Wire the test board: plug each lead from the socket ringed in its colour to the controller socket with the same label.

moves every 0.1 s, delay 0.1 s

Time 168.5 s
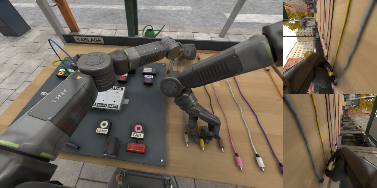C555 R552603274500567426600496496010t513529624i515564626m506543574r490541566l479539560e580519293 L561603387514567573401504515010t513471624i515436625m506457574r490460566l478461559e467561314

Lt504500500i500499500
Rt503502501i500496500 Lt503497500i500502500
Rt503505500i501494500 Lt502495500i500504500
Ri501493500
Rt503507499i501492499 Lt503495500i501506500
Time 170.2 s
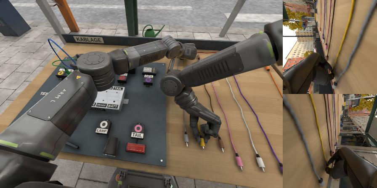C555 R551602274500567426600495496000t514536624i516558627m506544569r490541561l479540555e580517292 L561602386514567573401504515000t515464624i517442626m506456569r490460561l479460556e466560314

Rt501506499i501492498m500500497r500501498l500501498 L499494497t500494499i500507498m500500497l500499498
Rt501507498 Lt501494498m500499498r500499499
Rl500501500 Lt501493498i500506498r500498500
Rm500500501 Lt501492498
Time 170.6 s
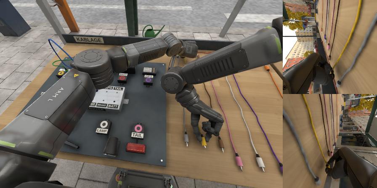C555 R551599275500567426600496496001t514535625i516558627m506544566r490541559l479540553e580516292 L561599386514567573401504515001t514465625i516442626m506456566r490460559l478459553e465558314

hold
R500493499501501500500t502510497i502490497 L500493498t501490497i501509497
R500482499502502500500m500501499r500501499 L500483498498498501500r499499499l500500499
R500471499504503501500m500501498l500500499 L500470498496496502500m500500499
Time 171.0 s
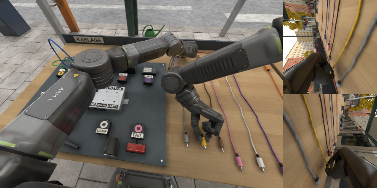C555 R552599275500567426600496496001t514535625i516558627m506544567r490541559l478541553e581515291 L561599386514567573401504515001t514465625i516442626m506455566r490458559l478459553e465558314

R500463499505504502500t501510497r500501498 L499462498495495502500r500499498e509474498
R502458499507504502500 L496458498493493502500e509470497
R503458500509503501500 L490458498491490502500
R505461502511501500500t502511497i501489496m500500499 L483461498488487502500
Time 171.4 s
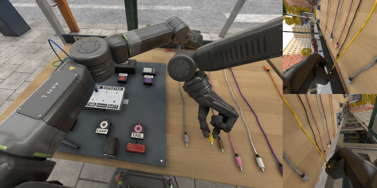C555 R552585275494573431600499490001t514535624i516558627m506545565r490542557l478541552e586505282 L560585386507572569400502508001t514465624i516442626m506455565r490457557l478459552e468548314

R507464503513498499500t502510497i501490496 L475463499486483501500
R509466504515496499500 L468466500485480499500
R509469504516496498500 L463469500484478497500
R509471506516495498500 L461471499484478496500
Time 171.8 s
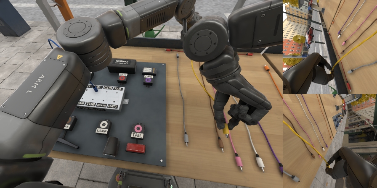C555 R555571277495584446600500492001t514535624i516558626m507545564r490542557l478541552e591495270 L551571385492584554401501485001t514465624i516442626m506455565r490457557l478459552e467537313

R510471507516493499500 L459471497484477495500
R510473510517491500500 L458472494485477494500e476480500
R509474513517490500500 L457473492485477492500e469480499
R508475515516489500500 L455475490486477491500t501489496i502511496m500500498l500499499e464482499
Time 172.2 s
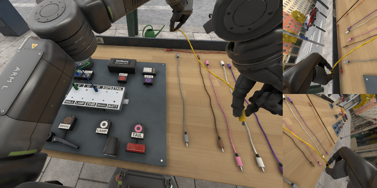C555 R560560281500594467600500501001t514535624i516558626m507545564r490542557l478541552e597490258 L534560383485594530411501454001t514465624i516442626m506455565r490457557l478459552e459529313

R507476517516488501500 L454477488487477490500t501489497i502510497
R506477519516487502500 L454478486487477489500
R505478521516485503500e516504483 L456478483488478488500t502488496i502511496r499500499
R502480525517483504500e516506485 L458480480489478487500t502486495i502514495
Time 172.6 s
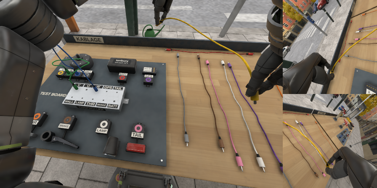C555 R563550289502599489598500518001t514535624i516558626m507545564r490542557l478541552e603490249 L516550377494600508431501428001t514464624i516442626m507455563r490457557l478458551e442523312

R498482527517482505500t503511497i502489497l500501499 L461481476490479487500t502485495i502516495
R495484530516480506500t502513496i502487496m500500499e520517497 L463484474491480486500t502483494i502517494
R493486534516478508500t502515495i502486495r500501499e525526504 L464485472492481484500t502482493i503519493
R491488534515478509500t502516494i502484494e525530508 L468487471493482484500
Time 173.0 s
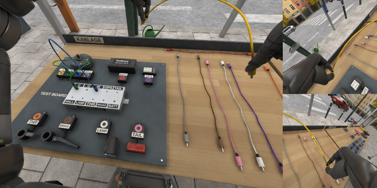C555 R563543302494599512590500543001t514536624i516558626m507545564r490543557l478542551e610494245 L501543368513599495456501410000t514464624i516442626m507455563r489457556l478458551e421521307

R489488533514478510500t503518494i503482494e524532509 L472488471494484484500
R485489531513477510500t503519493i503481493 L479489473495486485500
R480492529512476511500m500500499 L486491475496489485500
R475494528510476512500 L493493476496491486500t503485495i502516494
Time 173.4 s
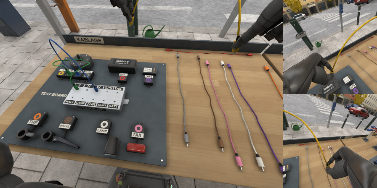C555 R558538317475593526572500569000t514536624i516558627m507545563r490543556l478542551e620506248 L490538357537593493478501402000t513463624i516442626m507455563r489457556l478458551e403523299

R472496527508476512500t504518494i504480492 L498495478497494486500t502490497i501511496
R470497526507476513500 L501496479498495487500t503492498i501509497e482507488
R470498525506476513500 L501497480498495487500e485504488
R473497523505478512500 L502496481498496488500t502491497
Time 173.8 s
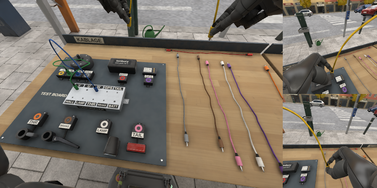C555 R546536328452584524545500589000t514536624i518557627m507545562r490543556l478542551e623514252 L490536348555583494489501401001t514464624i516442626m507455563r489457556l478458551e394526294

R477497519503482510500 L501496484499497490500
R483498513502487508500 L501497489500498493500
R491499505 L500498494500499497500
Rt506516495i499484494 L500499498
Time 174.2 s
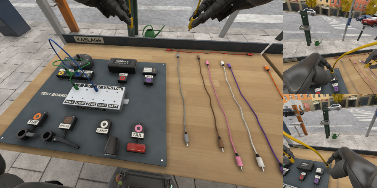C555 R536534336436575513520500598000t513536624i520557627m507545562r490543556l478542551e623520258 L491535341567575497494500400001t514464624i516442626m507455563r489457556l478458551e389528289

Rt506510497i498489496
Rt506509498i498491497
Rt505510497m500500501
Ri501491497
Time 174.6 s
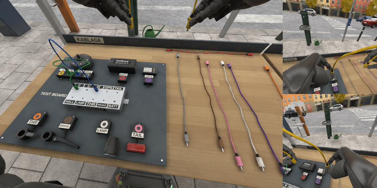C555 R535534336434575512519500598001t515535625i516558627m507545562r490543556l478542551e623520259 L491534341567574497495500400001t514464624i516442626m507455563r489457556l478458551e389528289

R500500499t500511496 L501499499
L501499499
hold
R500499498
